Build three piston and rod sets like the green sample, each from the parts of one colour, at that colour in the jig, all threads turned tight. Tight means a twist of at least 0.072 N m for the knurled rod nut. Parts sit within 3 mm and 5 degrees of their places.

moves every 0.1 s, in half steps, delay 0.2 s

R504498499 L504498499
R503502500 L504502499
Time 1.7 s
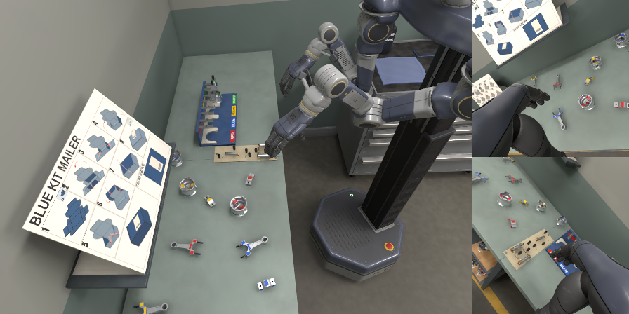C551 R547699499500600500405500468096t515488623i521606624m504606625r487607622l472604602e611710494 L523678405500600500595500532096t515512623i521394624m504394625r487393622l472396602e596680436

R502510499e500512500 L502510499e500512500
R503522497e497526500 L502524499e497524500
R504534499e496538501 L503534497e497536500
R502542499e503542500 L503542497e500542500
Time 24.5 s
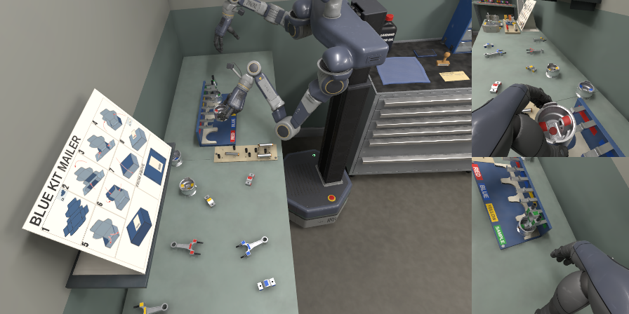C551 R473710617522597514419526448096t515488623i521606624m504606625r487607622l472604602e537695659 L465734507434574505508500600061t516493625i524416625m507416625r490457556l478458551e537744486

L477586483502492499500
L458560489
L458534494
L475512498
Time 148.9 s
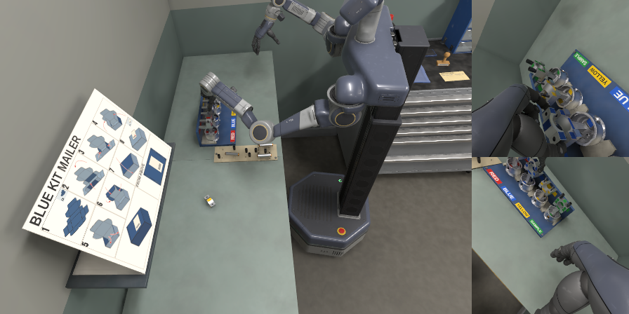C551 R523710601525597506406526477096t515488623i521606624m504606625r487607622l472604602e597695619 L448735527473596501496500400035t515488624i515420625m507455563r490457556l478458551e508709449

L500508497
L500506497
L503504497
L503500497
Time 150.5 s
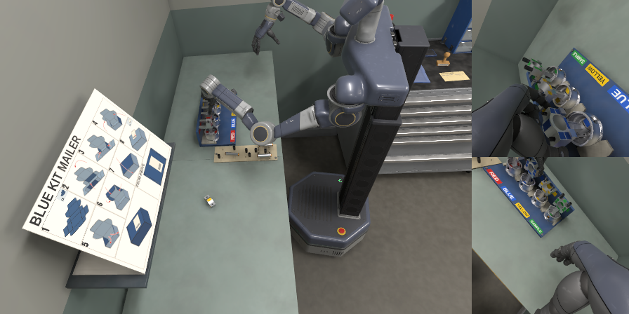C551 R523710601525597506406526477096t515488623i521606624m504606625r487607622l472604602e597695619 L448738527473596501496500400046t515495624i515412625m507456566r490458558l478459553e509711449

Lm500501505r500501505
Lr500500502
Lr500500502l501500502
Lm500500501
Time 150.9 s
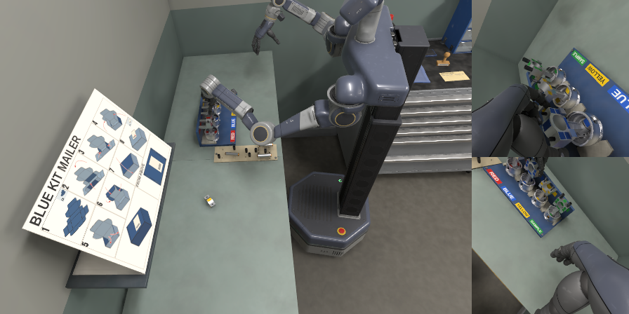C551 R523710601525597506406526477096t515488623i521606624m504606625r487607622l472604602e597695619 L448738527473596501496500400048t515496624i515411625m507456572r490460564l478461558e509711449

hold
L506490498
L511466498e495486494
L514444483501496502500e490480482
L513432448501492502500
L510436414500486500500
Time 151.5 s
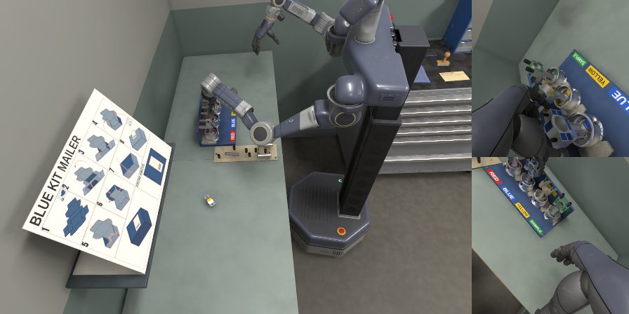C551 R523710601525597506406526477096t515488623i521606624m504606625r487607622l472604602e597695619 L449735527473596501496500400048t515496624i515411625m507456574r490460566l479461560e509709448

L507450393499482498500
L504470383500482497500
L503488378502480499500
L503502375500480500500e529526424
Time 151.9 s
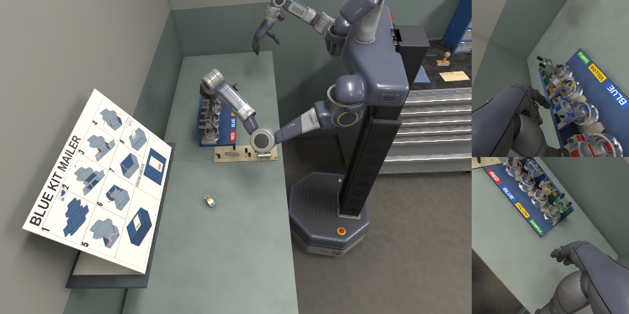C551 R523710601525597506406526477096t515488623i521606624m504606625r487607622l472604602e597695619 L451721511473596498506500400048t515496624i515411625m507456574r490460566l479461560e508709436

L504514377499480498500e535528427
L505522378499480498500e541532438
L504528380500480500500e546536446
L504536383500482500500e550536451
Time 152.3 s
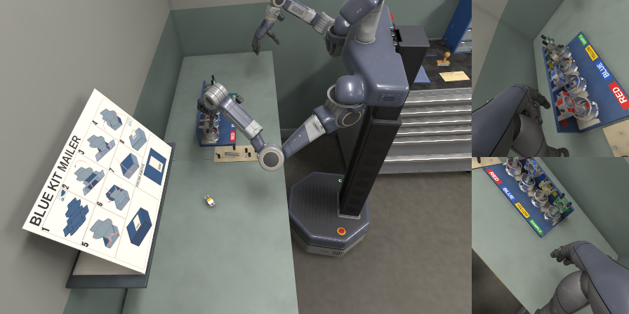C551 R523710601525597506406526477096t515488623i521606624m504606625r487607622l472604602e597695619 L451721485474596495521500402048t515496624i515411625m507456574r490460566l479461560e515715420

L502544384499482498500e551534458
L502546387499482498500e552534465
L503550388500482500500e552532471
L503554391500482500500e550530475
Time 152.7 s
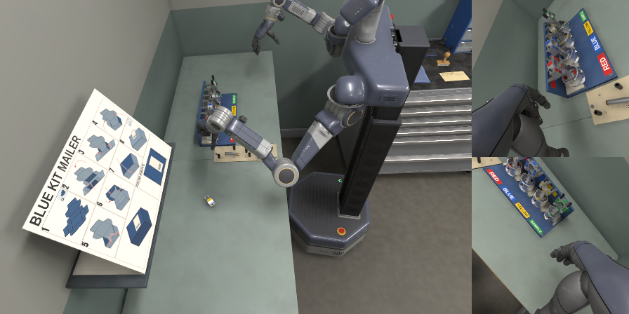C551 R523710601525597506406526477096t515488623i521606624m504606625r487607622l472604602e597695619 L452729459475596491535500406048t515496624i515411625m507456574r490460566l479461560e526723409

L503554391500482500500
L503554391500482500500
L502554392500482500500
L501554406500484500500
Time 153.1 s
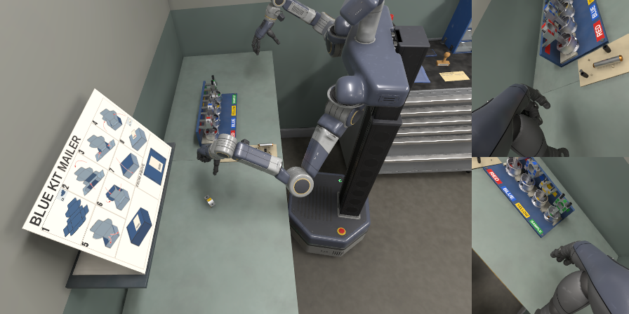C551 R523710601525597506406526477096t515488623i521606624m504606625r487607622l472604602e597695619 L452741434476596488547501412048t515496624i515411625m507456574r490460566l479461560e538731403

L499552438499490498500
L495540467
L498520489500498500500
hold
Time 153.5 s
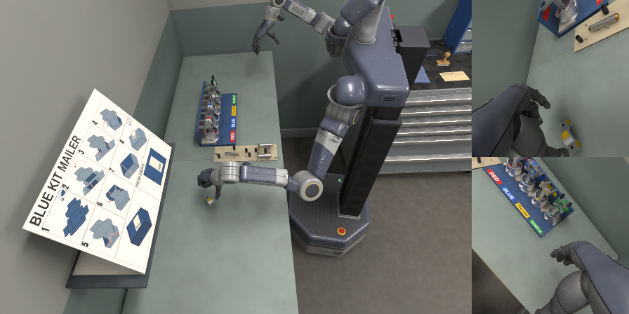C551 R523710600525597506406526477096t515488623i521606624m504606625r487607622l472604602e597695619 L452753415478597486557501418048t515496624i515411625m507456574r490460566l479461560e544734402

L503498500
hold
L502504499
L496514498498500501500
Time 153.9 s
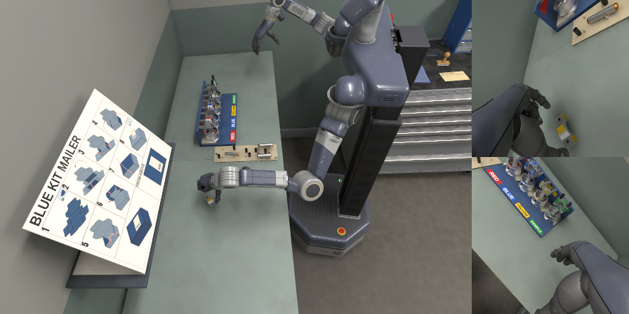C551 R523710601525597506406526477096t515488623i521606624m504606625r487607622l472604602e597695619 L451756413479597486557501418048t515496624i515411625m507456574r490460566l479461560e545735402

L492526497
L492534494
L493536492
L495530494
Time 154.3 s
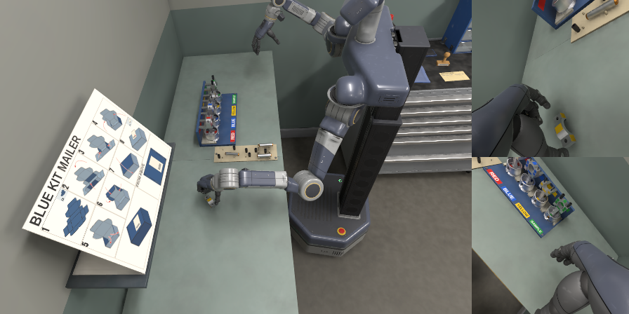C551 R523710600525597506406526477096t515488623i521606624m504606625r487607622l472604602e597695619 L450759413478596485557500418048t515496624i515411625m507456574r490460566l479461560e545735403

L497520497500500500500
L500510500
hold
L502498499
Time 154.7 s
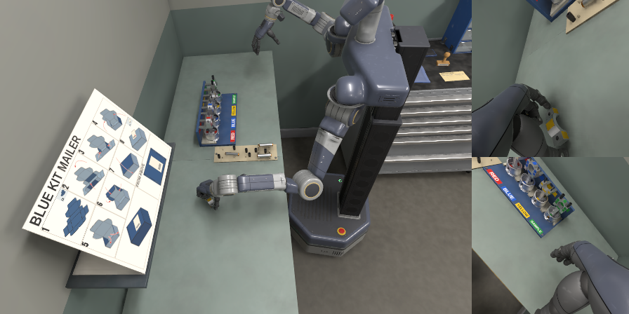C551 R523710600525597506406526477096t515488623i521606624m504606625r487607622l472604602e597695619 L448766411478596485557500418048t515496624i515411625m507456574r490460566l479461560e545736404

hold
Lt500494500i500506500
hold
Li500505500
Lt499495500i500505500
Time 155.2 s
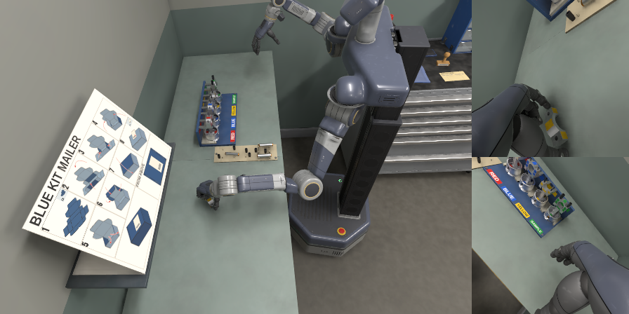C551 R523710600525597506406526477096t515488623i521606624m504606625r487607622l472604602e597695619 L448766412478596485557500418046t515495624i515412625m507456574r490460566l479461560e545736404

Lt499495500i500505500
Li500505500
Lt500499500i500502500
Lt501493500i501507500m500500498r500500498l500500499
Lt501487499i501513499m500500497r500500497l500500497
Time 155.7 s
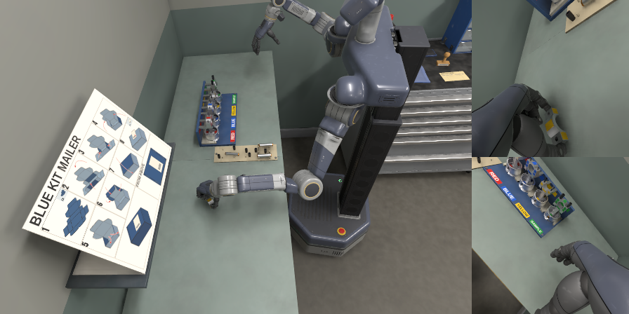C551 R523710601525597506406526477096t515488623i521606624m504606625r487607622l472604602e597695619 L448766411478596485557500418036t514489624i515419625m507456574r490460566l479461560e545736404

Lt501485499i501514499m500500497l501500497
Lt501484498i501515498m500500497r500500497
Li501515498m500500497r500500497l501499497
Lm500500497
Li502516498m500500497r500500497l500500498
Lm500500497r500499497l500500498
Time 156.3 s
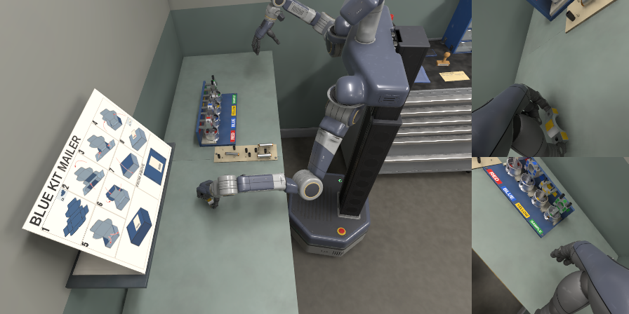C551 R523710600525597506406526477096t515488623i521606624m504606625r487607622l472604602e597695619 L448766411478596485557500418034t515487624i515420625m507456569r490460562l479460555e545736404

hold
Lm500500497r500499497l500499498
L501500502
hold
Lm500499498r500499499l500499499
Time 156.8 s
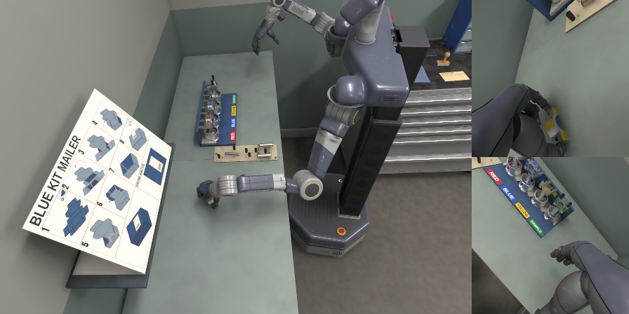C551 R523710601525597506406526477096t515488623i521606624m504606625r487607622l472604602e597695619 L448766412478596485557500418034t515487624i515420626m507456565r490459558l479460552e545736404

hold
hold
L501476502r499499499e495488488
L498450507
L486432533500498500500
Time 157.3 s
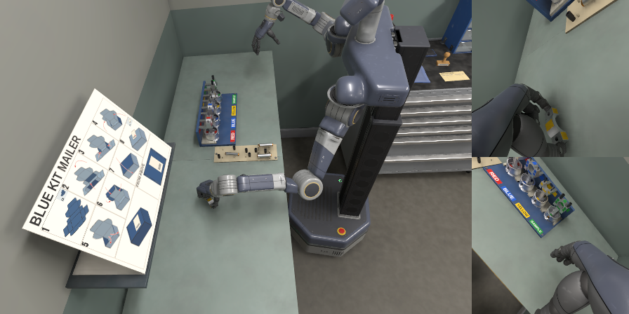C551 R523710601525597506406526477096t515488623i521606624m504606625r487607622l472604602e597695619 L448766412478597485557500418035t515487624i515420626m507455563r490458556l478459551e545736404

L475426562
L468424579500498500500
L465424584500496500500
L466424586500496500500
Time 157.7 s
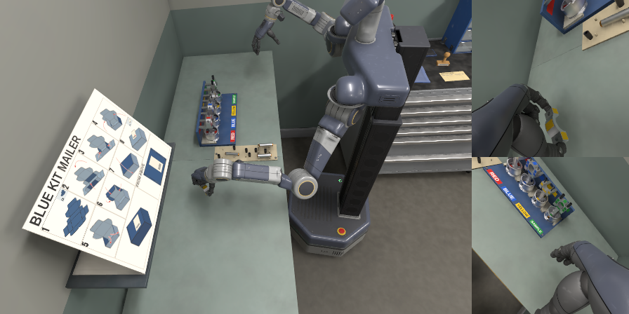C551 R523710600525597506406526477096t515488623i521606624m504606625r487607622l472604602e597695619 L445753419479597485558500419035t515487624i515420626m507455563r490457556l478459551e540731403

L466426583500496500500
L465426581500496500500
L466428580501496502500
L474440568501496502500
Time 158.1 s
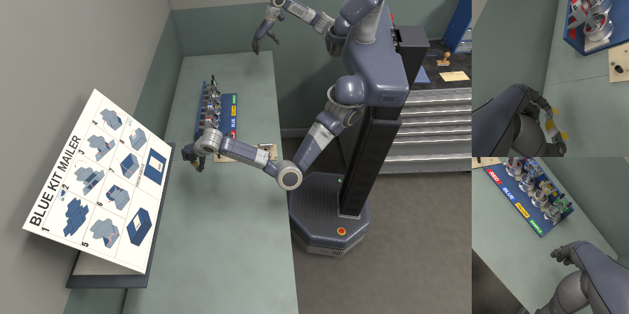C551 R523710601525597506406526477096t515488623i521606624m504606625r487607622l472604602e597695619 L436735440480597484561500421035t515487624i515420626m507455563r490457556l478459551e527723407

L481456548e467462520
L490476525
L500492506
hold
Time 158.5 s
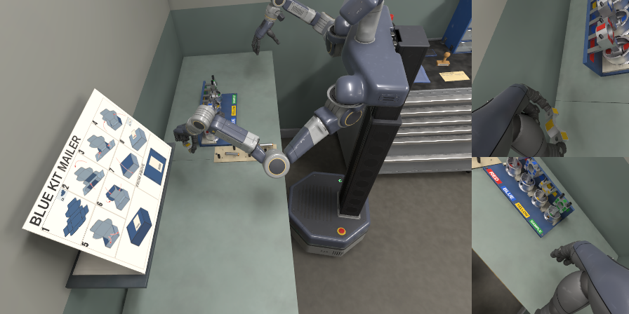C551 R523710601525597506406526477096t515488623i521606624m504606625r487607622l472604602e597695619 L430724453480597484563500422035t515487624i515420626m507455563r490457556l478459551e516713413

Lt502485499
L502498499
hold
B500501497
